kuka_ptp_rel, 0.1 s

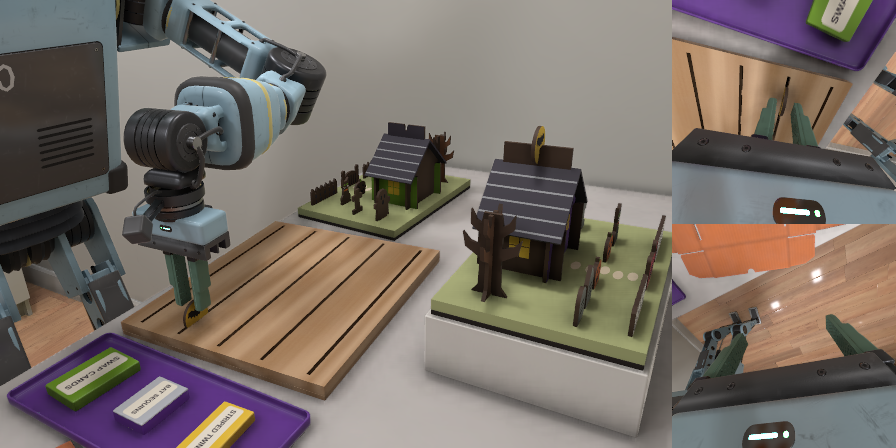R joints 68 102 -48 119 -81 90 -160, 310 -507 1057, 0 0 -100, 0 -100 0, 110. L joints 79 16 -82 95 63 -92 -1, 426 25 854, 0 0 -100, -97 -23 0, 22. Torso joints 476. Base. Camera 1026 -334 1235, -63 67 -40, 74 67 -5

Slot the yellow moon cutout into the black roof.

L: PTP_REL {A1 -0.22, A2 -0.02, A3 -0.14, A4 -0.23, A5 -0.22, A6 0.28, A7 -0.13}
